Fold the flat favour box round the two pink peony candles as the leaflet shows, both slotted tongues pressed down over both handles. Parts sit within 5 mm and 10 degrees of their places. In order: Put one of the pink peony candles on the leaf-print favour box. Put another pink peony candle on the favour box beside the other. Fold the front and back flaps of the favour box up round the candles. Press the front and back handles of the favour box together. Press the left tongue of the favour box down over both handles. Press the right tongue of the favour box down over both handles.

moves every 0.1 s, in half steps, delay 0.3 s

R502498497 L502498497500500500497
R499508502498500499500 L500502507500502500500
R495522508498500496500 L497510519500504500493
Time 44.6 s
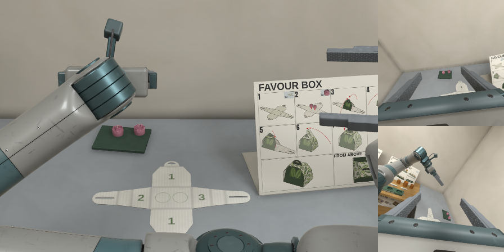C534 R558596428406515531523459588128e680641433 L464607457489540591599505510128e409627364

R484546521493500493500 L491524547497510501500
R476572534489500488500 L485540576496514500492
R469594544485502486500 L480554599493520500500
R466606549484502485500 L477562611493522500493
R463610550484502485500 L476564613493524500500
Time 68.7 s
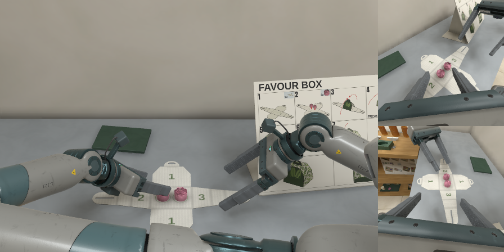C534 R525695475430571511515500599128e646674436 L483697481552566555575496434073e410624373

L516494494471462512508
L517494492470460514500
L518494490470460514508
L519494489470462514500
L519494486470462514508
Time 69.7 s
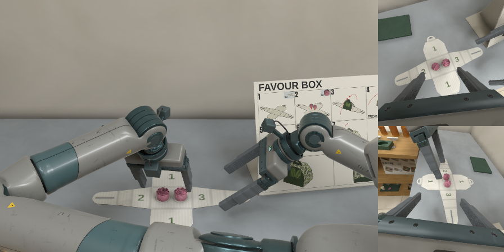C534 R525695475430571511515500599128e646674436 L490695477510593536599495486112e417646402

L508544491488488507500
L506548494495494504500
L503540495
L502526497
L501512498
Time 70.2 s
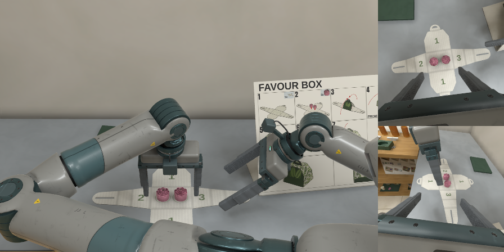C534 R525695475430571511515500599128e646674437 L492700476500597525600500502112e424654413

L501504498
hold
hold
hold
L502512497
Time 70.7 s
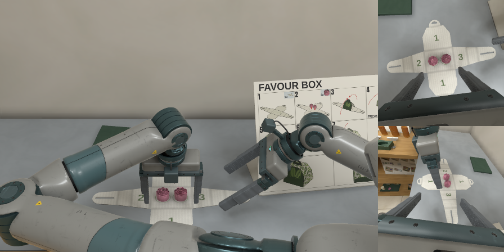C534 R525694475430571511515500599128e646674436 L492705475499597524600500502112e424656413

L501526498
L501536498
L501538498
L502530497
L502522497
hold
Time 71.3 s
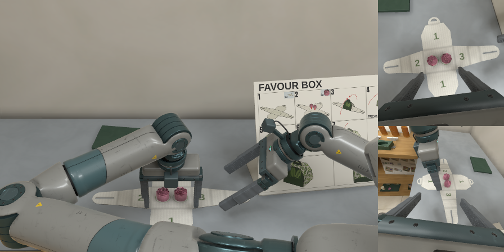C534 R525695475430571511515500599128e646674436 L492710476499597524600500502112e424657412

L501506498500500500503
L501506498500500500495
hold
hold
hold
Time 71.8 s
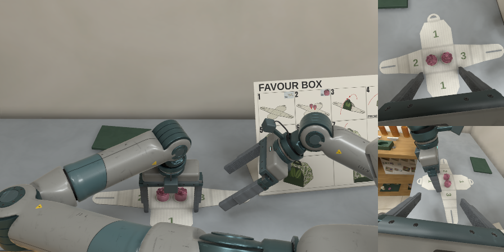C534 R525694475430571511515500599128e646674436 L492713475500597525600500502115e423658411

L501506498500500500486
hold
hold
hold
L501502498
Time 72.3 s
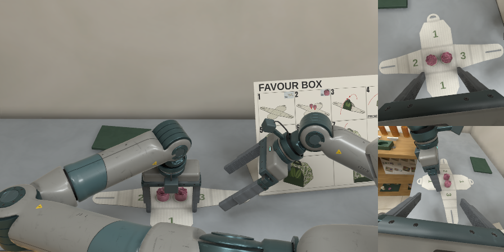C534 R525695475430571511515500599128e646674436 L492713475499597525600500502105e423658411

R498498499 L499496497
R488504500500498500500 L498496496498502499500
R476510501 L493496493
R459518505499494497500 L487496491500504500500
R445524508500494496500 L480496487500506500500
R439530511499492494500 L475496484500508500500
R437532510500492496500 L473496483500508500500
R440530509500492496500 L473496483500508500500
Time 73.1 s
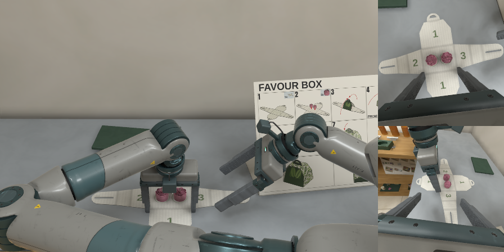C534 R522696476430571510514500599128e643674437 L491713475500597524600500501105e423657410

R446530506500494496500 L475496484500508500500
R456528505502496494500 L480496487
R465528503502498494500 L485498490500504500500
R476524501500500496500 L493498493
R484520499500500496500
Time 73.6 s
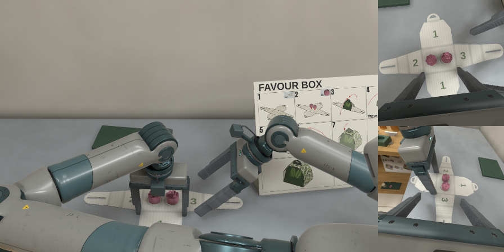C534 R509703478433574505508500600128e628673438 L486712472501597524600500495105e418652403

R491514499
R494506498
hold
hold
hold
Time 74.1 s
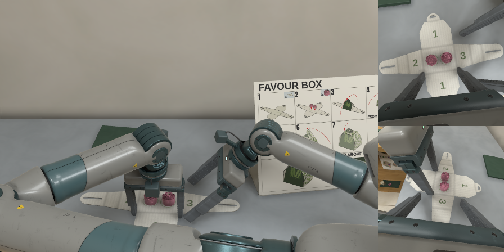C534 R503708479435576504507500600128e621672437 L483712471502597524600500493105e417649401

R502500497
R499502497
R499504497 L501496498501500498500
R499504497 L501494498500500496500
R499504497 L501492498500500493500
R499504497 L501492498501500491500
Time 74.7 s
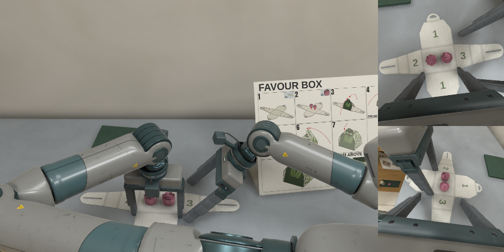C534 R503709479436576504507500600128e621672437 L483712471502597524600500493105e417649401

R499504497 L501492498499500490500
R499504497 L501490498500500488500
L501490498500500488500
L501490498500500488500
R501498498 L501490498499500490500
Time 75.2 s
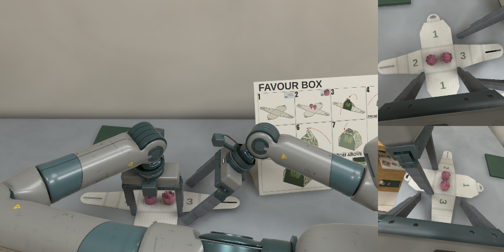C534 R502711479436576504507500600128e620673437 L483711471507597524600494493104e415646398

L501490498499500490500
L501490498499500490500
R501498498 L501490498500500488500
R498498499 L501490498500500488500
R494498498 L501490498500500488500
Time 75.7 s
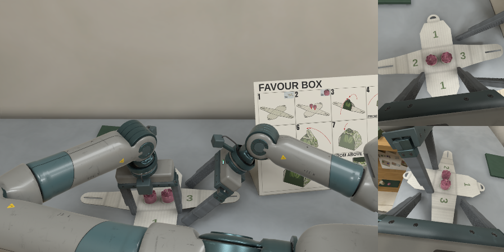C534 R502711479436576504507500600128e620673437 L483710471514596523599487493104e414643395

R487498499 L502492497499500490500
R481496500500500504500 L500492496498500492500
R480496501501500513500
R483496501502500523500 L501496498
R487496501501500532500
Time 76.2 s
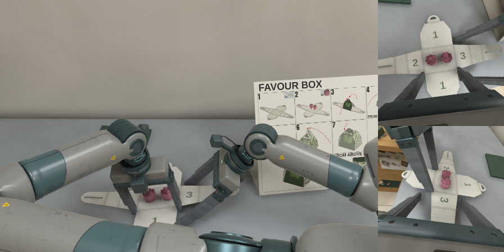C534 R501711479436576504507500600128e619673437 L483709471522595523598479493104e413639392

R489494502502500537500
R490494501502500542500 L501498498
R492494502503500540500 L501500498500500500504
R496496500502500530500 L500502496
L502502497502500501508
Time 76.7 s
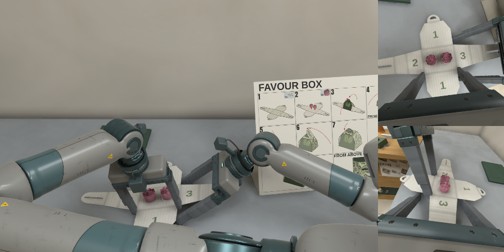C534 R497711480425565505506500600128e620680434 L483708471524595522597477493105e413639391

L502502497
L502500497500500500503
L501500498500500500500
R501496498 L501500498500500500505
hold
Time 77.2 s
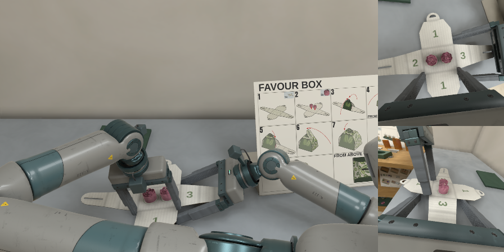C534 R496711481414550505506500600128e624690429 L483709471524594523597477493103e413638391

L502498497500500500508
L502496497
L500494500
L502488508497500501500
L503482521493502503500
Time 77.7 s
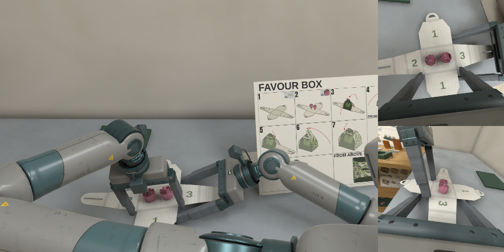C534 R496710480414550505506500600128e624690429 L483709471523595523597478493118e413639391

L504484538486504503500
L505492551483504504500
L507500552482504505500
L508508543485504509500
L504514527488502516500
